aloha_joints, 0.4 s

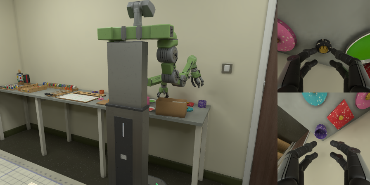R joints 8 22 37 65 118 134 67, 649 -325 212, 29 -24 -93, 64 77 0, 35, tips 18 -25 146, 18 25 147, -18 25 147, -18 -25 147. L joints -22 37 6 53 134 97 109, 676 31 36, 34 16 -93, -44 90 0, 35, tips 18 26 147, 18 -26 147, -18 -25 146, -18 25 146. Torso joints 744. Base. Camera -1163 -613 544, 87 44 -22, 45 -89 0
[-0.386, 0.644, 0.099, 0.930, 2.341, 1.696, 1.909, 0.28, 0.018, 0.026, 0.147, 0.018, -0.026, 0.147, -0.018, -0.025, 0.146, -0.018, 0.025, 0.146, 0.133, 0.392, 0.653, 1.140, 2.061, 2.343, 1.172, 0.27, 0.018, -0.025, 0.146, 0.018, 0.025, 0.147, -0.018, 0.025, 0.147, -0.018, -0.025, 0.147, 0.744, 0.000, 0.000, 0.000]

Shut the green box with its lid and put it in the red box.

[-0.387, 0.645, 0.099, 0.929, 2.341, 1.696, 1.909, 0.14, 0.018, 0.015, 0.145, 0.018, -0.013, 0.144, -0.018, -0.013, 0.144, -0.018, 0.014, 0.144, 0.133, 0.392, 0.653, 1.140, 2.061, 2.343, 1.172, 0.27, 0.018, -0.025, 0.146, 0.018, 0.025, 0.147, -0.018, 0.025, 0.147, -0.018, -0.025, 0.147, 0.744, 0.000, 0.000, 0.000]
